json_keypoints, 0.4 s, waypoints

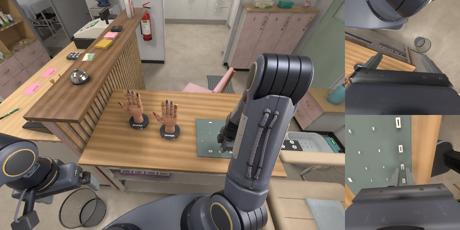R 326 -368 50, 0 0 -100, -94 33 0, 16. L 220 213 292, 0 0 -100, 0 100 0, 110. Camera 46 -22 738, 63 -18 -76, -27 -96 0
{"right": {"points": [325.8, -368.6, 170.0, 342.7, -374.3, 50.0, 309.1, -362.5, 50.0]}, "left": {"points": [220.7, 213.4, 411.9, 220.5, 278.5, 291.9, 220.5, 148.5, 291.8]}}

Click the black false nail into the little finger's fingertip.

{"right": {"points": [326.4, -367.3, 157.6, 343.0, -373.8, 37.6, 309.4, -362.1, 37.6]}, "left": {"points": [221.0, 213.8, 411.7, 220.2, 278.9, 291.7, 221.4, 148.9, 291.6]}}
